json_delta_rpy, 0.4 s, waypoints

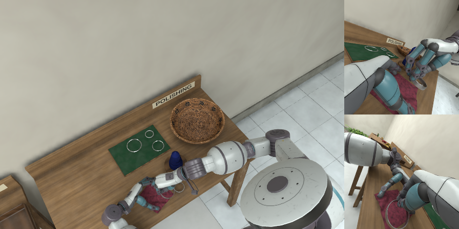R 553 115 69, 16 21 -96, 57 77 27, 0, tips 20 48 154, 30 63 155, 5 62 154. L 570 136 20, -46 -71 -53, -79 60 -11, 119, tips 25 11 151, 30 -130 153, 6 -130 154. Base. Camera -5 421 1619, 46 -34 -82, -63 -78 -4

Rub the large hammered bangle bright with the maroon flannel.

{"right": {"position": {"x": 6.7, "y": 8.9, "z": -13.0}, "rotation": {"roll": -4.1, "pitch": 3.2, "yaw": -0.1}, "thumb": {"thumb_x": 5.8, "thumb_y": 39.7, "thumb_z": -18.8}, "index": {"index_x": -1.6, "index_y": -26.5, "index_z": -13.0}, "middle": {"middle_x": 2.2, "middle_y": -12.2, "middle_z": -6.6}}, "left": {"position": {"x": -1.0, "y": 0.4, "z": -7.9}, "rotation": {"roll": 0.6, "pitch": 0.7, "yaw": 0.1}, "grip": 0.88, "thumb": {"thumb_x": -7.0, "thumb_y": -2.6, "thumb_z": 0.3}, "index": {"index_x": -0.1, "index_y": 0.0, "index_z": 0.3}, "middle": {"middle_x": -3.8, "middle_y": 7.1, "middle_z": 1.1}}, "base": {"forward": 0.1, "left": -0.1, "turn_left": 0.0}}
